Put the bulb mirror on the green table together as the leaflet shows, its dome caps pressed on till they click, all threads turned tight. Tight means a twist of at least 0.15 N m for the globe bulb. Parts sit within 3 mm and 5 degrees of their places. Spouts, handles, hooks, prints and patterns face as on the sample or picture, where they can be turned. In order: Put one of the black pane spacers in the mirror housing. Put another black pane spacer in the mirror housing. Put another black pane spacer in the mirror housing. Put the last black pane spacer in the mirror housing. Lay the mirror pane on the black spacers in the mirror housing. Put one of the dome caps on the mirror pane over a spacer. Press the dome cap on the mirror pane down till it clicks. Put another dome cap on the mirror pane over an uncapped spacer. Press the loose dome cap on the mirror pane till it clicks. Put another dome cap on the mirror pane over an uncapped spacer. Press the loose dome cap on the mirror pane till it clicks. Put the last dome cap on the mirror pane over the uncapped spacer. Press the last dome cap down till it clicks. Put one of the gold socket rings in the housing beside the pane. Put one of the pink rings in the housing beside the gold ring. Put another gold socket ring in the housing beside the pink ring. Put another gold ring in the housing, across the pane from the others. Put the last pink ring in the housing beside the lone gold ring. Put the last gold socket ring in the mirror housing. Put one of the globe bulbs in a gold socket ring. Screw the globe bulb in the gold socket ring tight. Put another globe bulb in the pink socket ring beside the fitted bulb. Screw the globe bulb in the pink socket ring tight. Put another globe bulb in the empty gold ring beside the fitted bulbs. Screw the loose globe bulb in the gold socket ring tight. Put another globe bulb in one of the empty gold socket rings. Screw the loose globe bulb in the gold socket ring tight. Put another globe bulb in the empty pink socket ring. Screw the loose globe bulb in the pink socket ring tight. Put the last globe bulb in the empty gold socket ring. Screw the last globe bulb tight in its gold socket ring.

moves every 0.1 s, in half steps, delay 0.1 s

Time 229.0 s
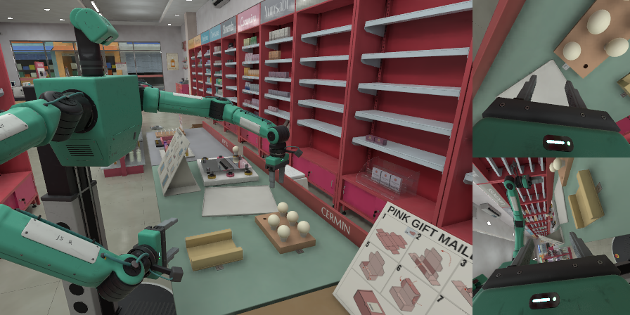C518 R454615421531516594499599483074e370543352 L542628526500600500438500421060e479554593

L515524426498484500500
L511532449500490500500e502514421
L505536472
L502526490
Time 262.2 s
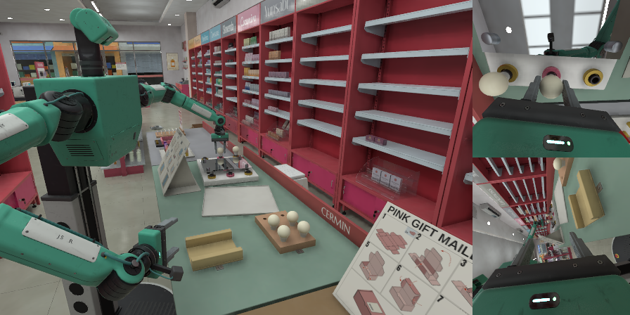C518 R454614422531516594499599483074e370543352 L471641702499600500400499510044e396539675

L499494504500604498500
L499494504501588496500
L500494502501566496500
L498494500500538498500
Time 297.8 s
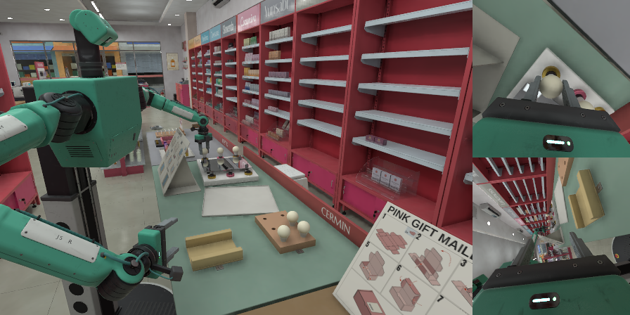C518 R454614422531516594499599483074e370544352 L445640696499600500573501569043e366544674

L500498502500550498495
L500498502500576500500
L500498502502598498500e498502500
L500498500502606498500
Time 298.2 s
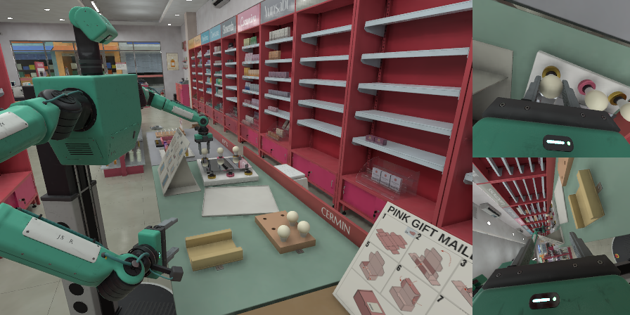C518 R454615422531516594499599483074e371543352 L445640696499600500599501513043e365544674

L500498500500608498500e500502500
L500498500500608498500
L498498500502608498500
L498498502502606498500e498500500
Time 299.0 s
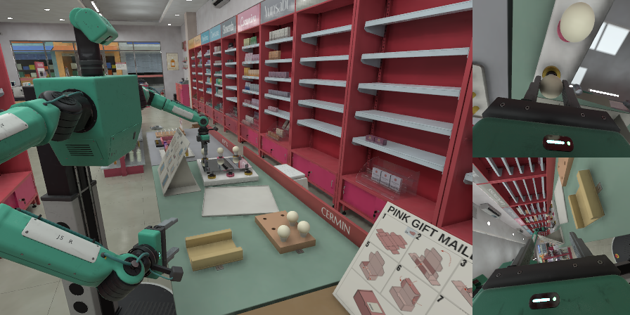C518 R454614421531516594499599483074e370543352 L446640696500600500518500402043e366543674

L498496502500608498500
L497496504500608498500e500500500
L497496504502608500500
L497496504502606498500e498500500
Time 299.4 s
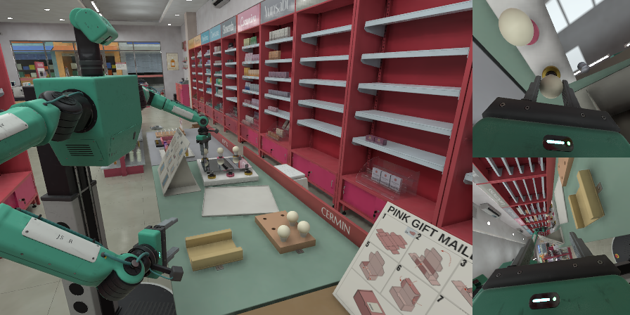C518 R454614421531516594499599483074e370543352 L446640696500600499442499419043e366543675

L497496504502606498500
L497496506502606498500e500502500
L497496506502606498500
L497496506502606498500e500500500
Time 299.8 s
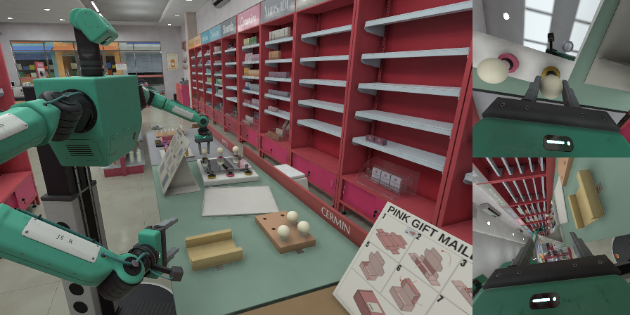C518 R454614421531516594499599483074e370543352 L445641696499600499401499485043e366543675

L499496506502608498500
L499496506503606496500e498500500
L499496506501602496500
L499496504500586498500
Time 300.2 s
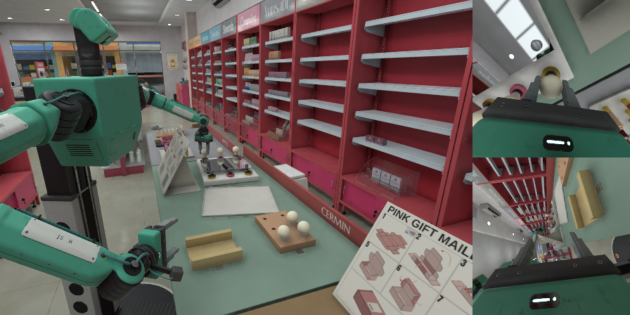C518 R454614421531516594499599483074e370543352 L445641696499600499426500567043e367542675

L499494504500564498500e498504500
L501494504500536498500
hold
hold
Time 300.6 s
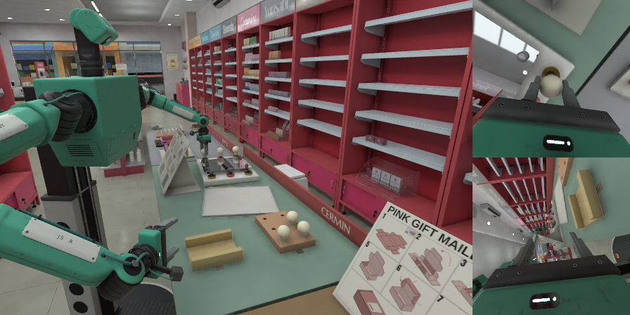C518 R454614422531516594499599483074e370543352 L445641696499600499443500582043e367542675

hold
L501494504500498498511
hold
hold
L498498500500500498500
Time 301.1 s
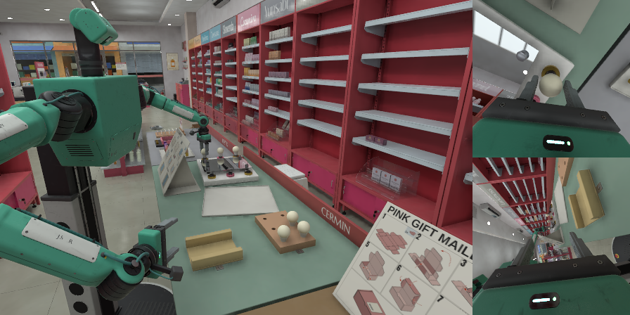C518 R454614422531516594499599483074e370543352 L445640697499600499442500582054e367542675

L498498498500488498500
L498498498500464500500
L498498500500436500500
L498498500500410500500e500502500
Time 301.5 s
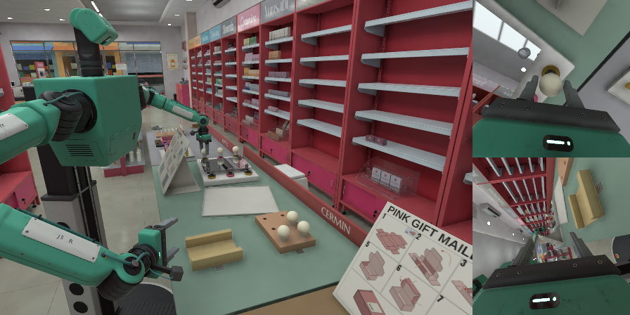C518 R454614422531516594499599483074e370543352 L445640697500600499428500570054e366542675

L498500500500398500500
L498500500498394500500e500502500
L498498500498394500500
L496498499500394502500e500502500
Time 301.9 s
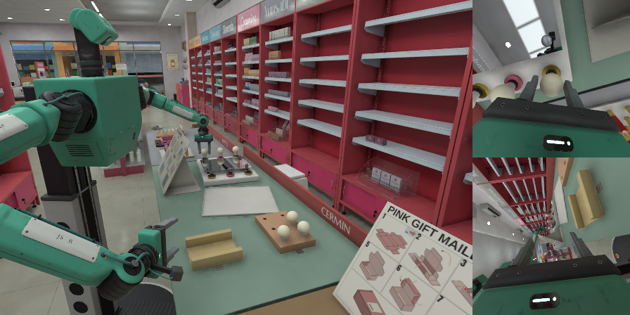C518 R454614422531516594499599483074e370543352 L445640697500600499400500501054e366542675

L498498500500392502500
L498498500500392500500e500504500
L498498500500394500500
L498498500500394500500e500502500
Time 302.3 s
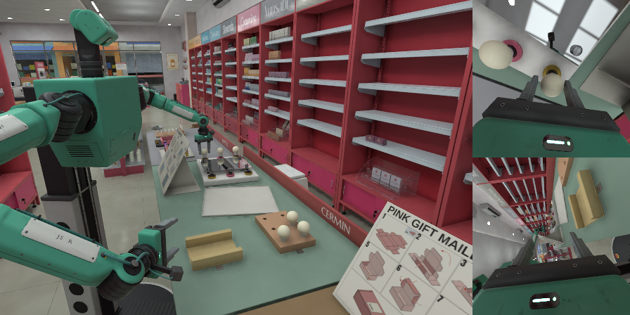C518 R454614422531516594499599483074e370544352 L445640697500600500430500428054e366543675

L498498500498394500500
L498498500498394500500e496506497
L498498500500392500500
L500498500500394500500
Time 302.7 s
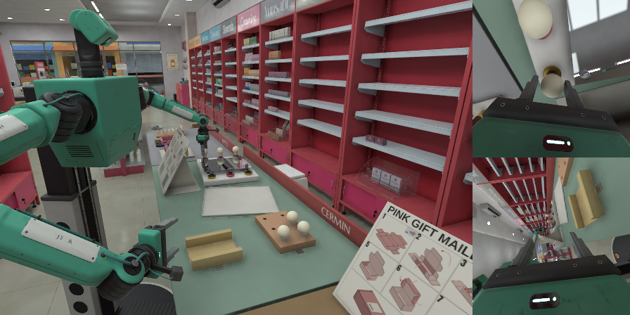C518 R454614422531516594499599483074e371542352 L445640697500600500503500400054e366543674

L498500498500394502500e498506500
L498496498498394500500
L498496500498394500500
L498498500500394500500e502498500
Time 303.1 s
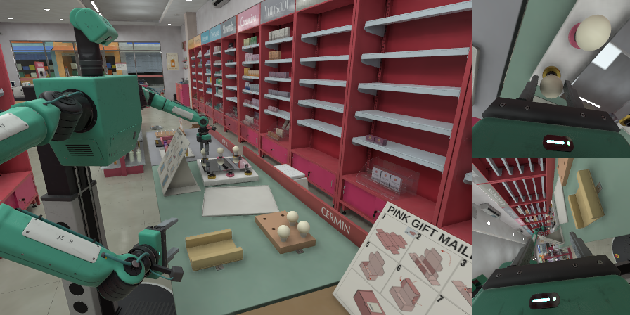C518 R454614422531516594499599483074e370543352 L445640697500600500580500440054e365544674

L498500500500392500500
L498498500500394500500e500504500
L498498500500394500500
L496498499498394500500
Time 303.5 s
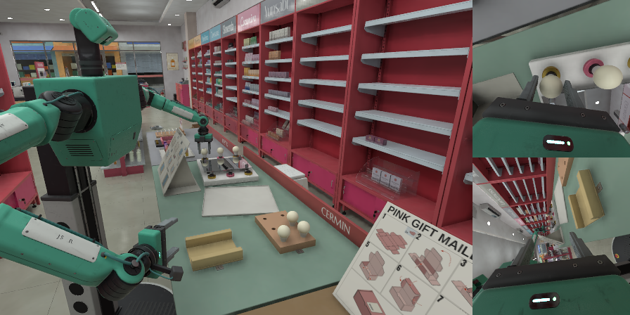C518 R454614422531516594499599483074e370543352 L446640697500600500600500506054e366544674

L496498499498404500500e502502500
L498498500500422500500
L500500500500450500495
L498502498500478500500
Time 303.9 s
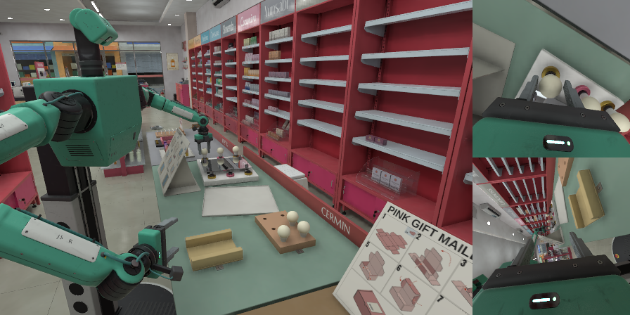C518 R454614422531516594499599483074e370543352 L445640697500600500574501568049e366544674

hold
L498500500
hold
L498498500500502500495
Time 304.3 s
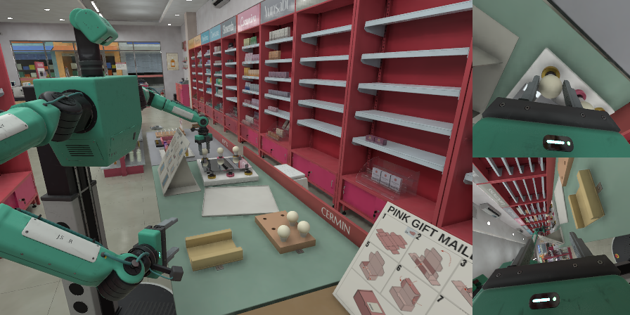C518 R454614422531516594499599483074e370543352 L445641697499600500572501570049e366544674

hold
L500498502500500500495
hold
L500498502500512500495
L500498502500536498500e500504500
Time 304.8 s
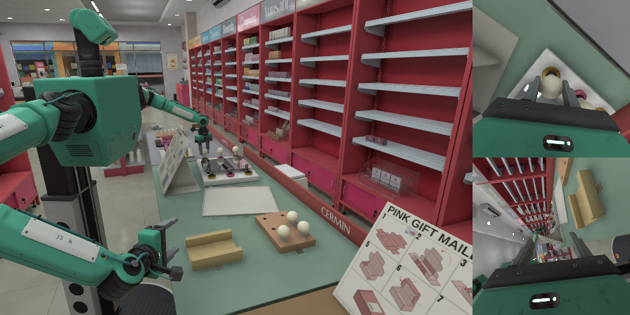C518 R454614421531516594499599483074e370543352 L445641696499600500573501569044e366544674

L500498500500564498500
L500498500500590500500e502500500
L500498500500604498500
L500496500500606498500e500500500
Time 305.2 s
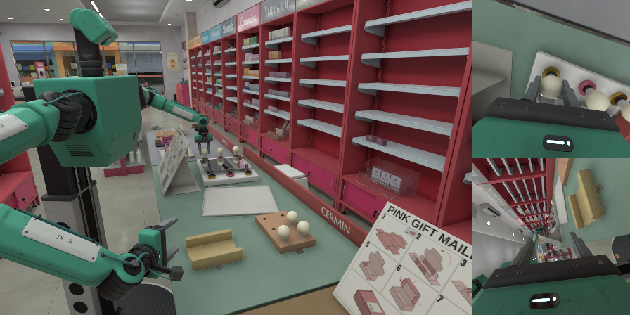C518 R454614422531516594499599483074e370543352 L445641696499600500598501521044e366544674

L498496500502606498500
L498496500502606498500e500500500
L498496500500608498500
L498496502500606498500e500500500
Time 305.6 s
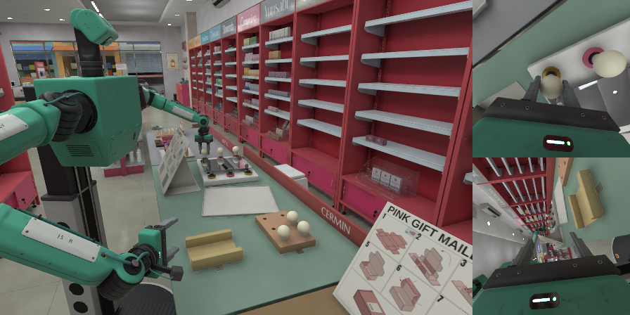C518 R454614422531516594499599483074e370543352 L445641696499600500577500436044e366543675

L498496502500606498500
L498496502500606498500e498504500
L498496502500606498500
L498496502500608498500
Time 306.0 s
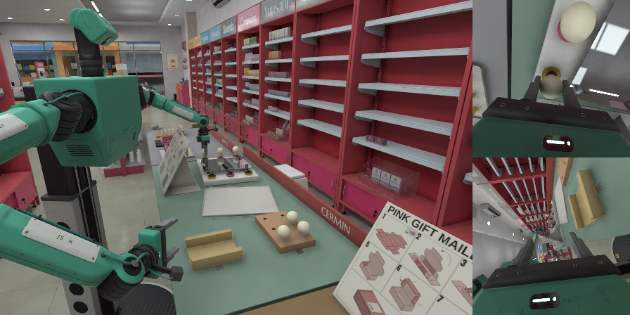C518 R454615422531516594499599483074e370543352 L446641696500600500518500402044e366543675

L496496501500608498500e500498500
L495496503500606498500
L497496504502606498500e500500500
L497496504502606500500
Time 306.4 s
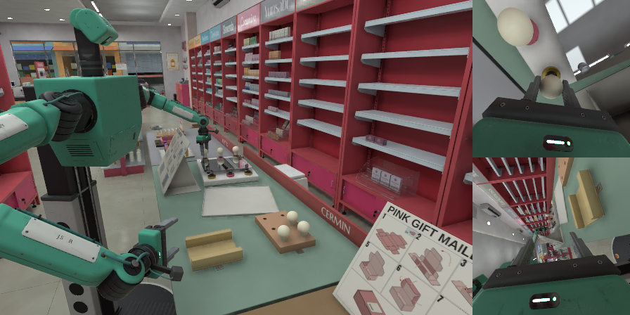C518 R454614422531516594499599483074e370543352 L446641696500600499442499419044e366543675

L497494504502606498500e500502500
L497494506502608498500
L497494506502608498500e498502500
L497494506502606498500
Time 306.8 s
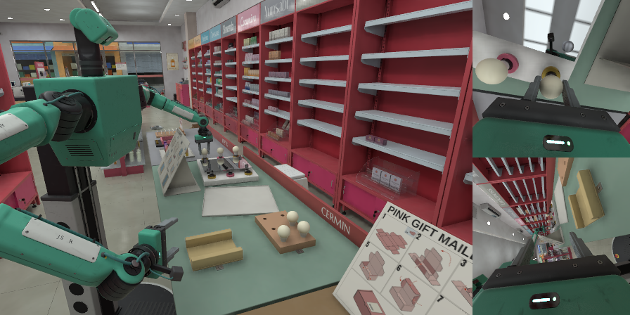C518 R454614422531516594499599483074e370543352 L445641696499600499400499496044e367543675

L499494506502606498500e500500500
L499494506503606496500
L499494504501596496500e498500500
L500494502500578498500
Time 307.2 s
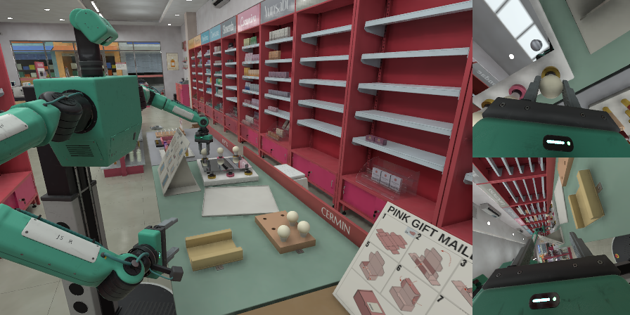C518 R454614422531516594499599483074e370543352 L445641696499600499425500566043e367542675

L496494499500552498500
L496494499500524498500
hold
hold
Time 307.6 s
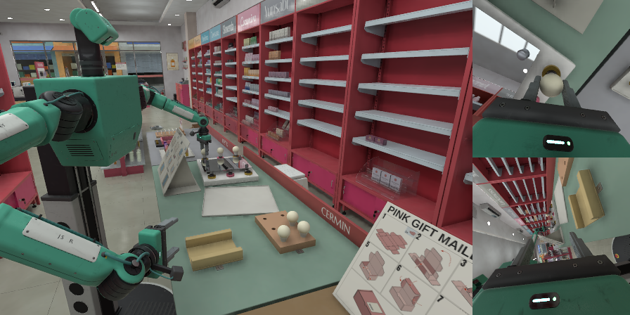C518 R454614422531516594499599483074e370543352 L446641696500600499441501581044e367542675

L496494501500502500517
hold
L496496499
hold
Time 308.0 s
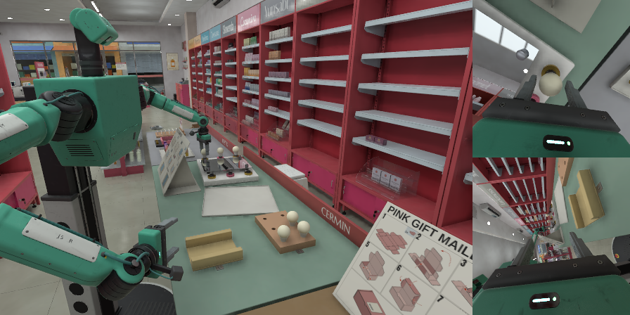C518 R454614422531516594499599483074e370543352 L445641697500600499442501581061e366542675

L498498498
L498486500500494502500
L498470500500486500500e488506498
L498452500500478500500e478506496
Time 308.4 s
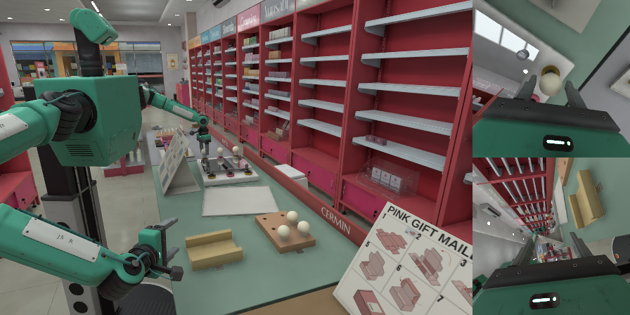C518 R454614422531516594499599483074e370543352 L445639697499600499440500580061e365542674

L496440499500470500500e476502496
L499438492500466500500e480500496
L505442485500464500500e486500498
L514454468500464500500e496500499
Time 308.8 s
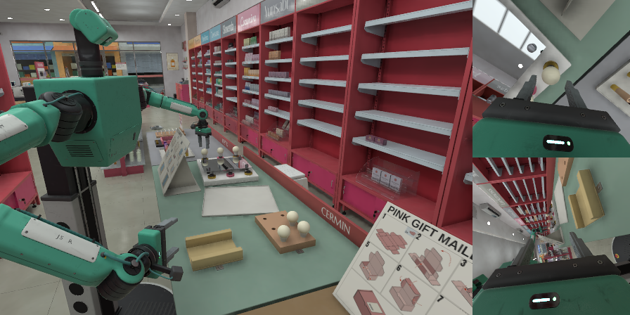C518 R454614422531516594499599483074e370544352 L446627695500600499423501564061e360543673

L521466449500464500500e504498501
L529480430500464500500e516500503
L533494417500464500500e528500505
L538498411500464500500e537498507
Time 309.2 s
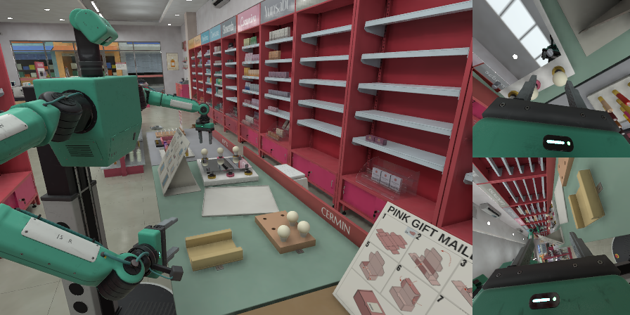C518 R454614422531516594499599483074e370543352 L452621681500600500407500537061e363543674

L538498411498464500500
L536498411498464500500
L534498413498464500500
L536498413500464500500
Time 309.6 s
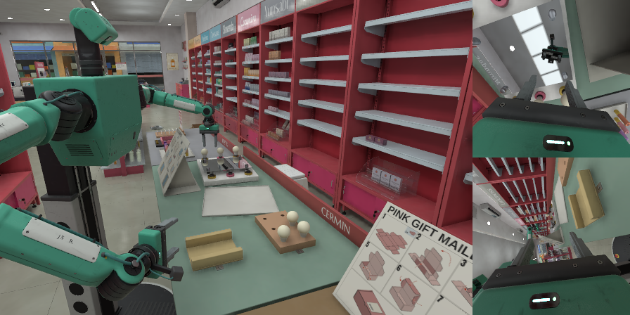C518 R454614422531516594499599483074e370543352 L461621662500600500401500511061e373541675

L536498411500464500500
L536498411498464500500
L536498413498464500500
L536498413498464500500
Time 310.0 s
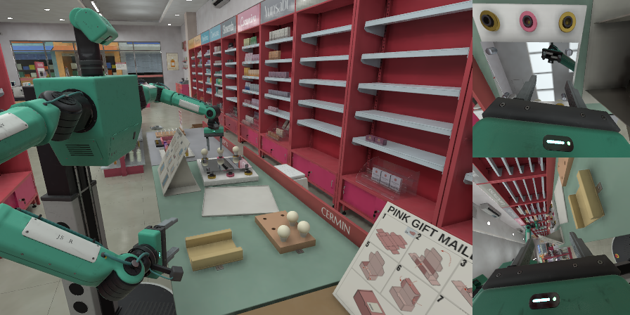C518 R454614422531516594499599483074e370543352 L469621645500600500401500487061e388538676

L536498411498464500500
L536498413500464500500
L536498413500464500500
Re502502498 L538498413498464500500e591486478
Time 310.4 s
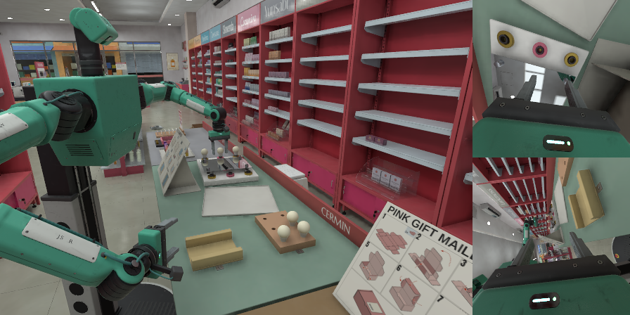C518 R454614422531516594499599483074e370543352 L478621623500600500409500458061e406536673

L538498413498464500500e592484472
L536498413500464498500e594486464
L536498411500464500500
L536498413498464500500
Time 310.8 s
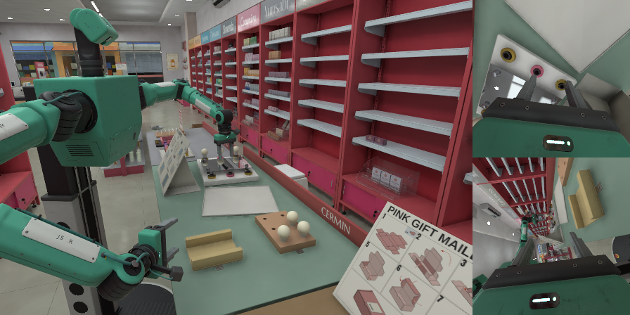C518 R454614421531516594499599483074e370543352 L486621606500600501422501438061e426533666

L535498415498464500500
L535498419498464500500
L532498424498468500500
L525498441500476498500
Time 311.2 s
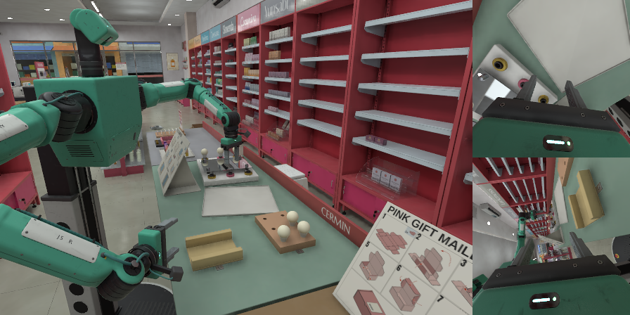C518 R454614421531516594499599483074e370543352 L495621586500600500444500417061e443533655

L513500460500484500500e540496467
L505498481498492500500
hold
hold
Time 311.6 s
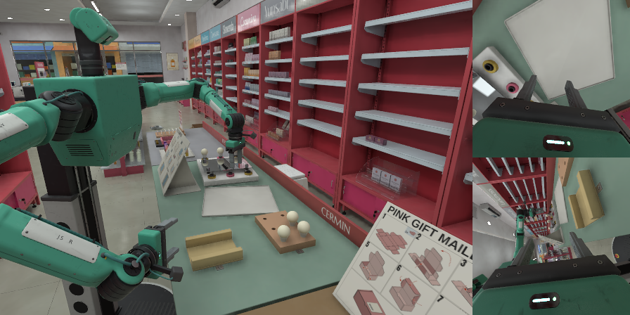C518 R454615421531516594499599483074e370543352 L498621580500600500450500413061e448532651

hold
hold
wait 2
L497498504
hold
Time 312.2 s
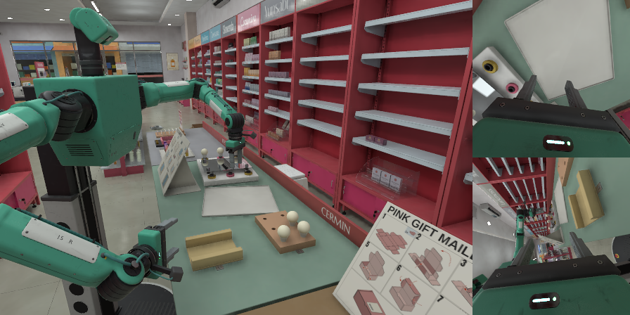C518 R454614421531516594499599483074e370543352 L498621580501600500450500413061e447532652

hold
hold
B501497501
B504488504
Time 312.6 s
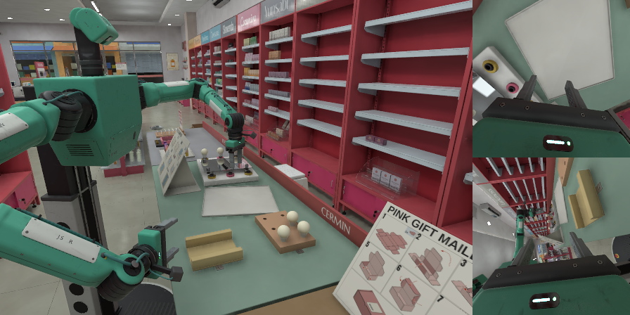C518 R454614421531516594499599483074e370543351 L498621580501600500450500413061e447532651

B509474509
B514462514
B518452517
B520446519
